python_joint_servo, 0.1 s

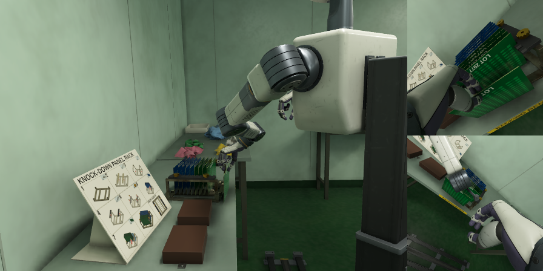R joints 70 79 -69 115 98 -58 -18, 480 -300 1174, 0 0 -100, 64 76 0, 11, tips 15 34 124, 23 60 125, 6 60 125, -10 40 66, -22 39 59. L joints 61 -8 -91 53 22 -98 111, 607 -10 951, 6 20 -98, -70 -69 -19, 8, tips 15 -35 124, 23 -59 126, 6 -59 125, -10 -40 66, -22 -40 59. Torso joints 873. Base. Camera -451 847 1336, 81 -56 -16, -58 -82 -5
right.servo_j([1.224, 1.380, -1.197, 2.000, 1.714, -1.007, -0.314])
right.gripper.move(0.011)
right.move_thumb(0.015, 0.034, 0.124)
right.move_index(0.023, 0.060, 0.125)
right.move_middle(0.006, 0.060, 0.125)
right.move_ring(-0.010, 0.040, 0.066)
right.move_little(-0.022, 0.039, 0.059)
left.servo_j([1.067, -0.135, -1.591, 0.927, 0.387, -1.712, 1.929])
left.gripper.move(0.008)
left.move_thumb(0.015, -0.035, 0.124)
left.move_index(0.023, -0.059, 0.126)
left.move_middle(0.006, -0.059, 0.125)
left.move_ring(-0.010, -0.040, 0.066)
left.move_little(-0.022, -0.040, 0.059)
torso.move(0.873)
base.move(0.000, 0.000, 0.000)

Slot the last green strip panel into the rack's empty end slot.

right.gripper.move(0.012)
right.move_middle(0.006, 0.061, 0.125)
right.move_ring(-0.010, 0.040, 0.065)
right.move_little(-0.021, 0.039, 0.060)
left.servo_j([1.063, -0.118, -1.589, 0.958, 0.378, -1.710, 1.952])
left.gripper.move(0.006)
left.move_thumb(0.015, -0.038, 0.124)
left.move_index(0.024, -0.056, 0.126)
left.move_middle(0.006, -0.057, 0.125)
left.move_ring(-0.010, -0.041, 0.065)
left.move_little(-0.021, -0.040, 0.059)
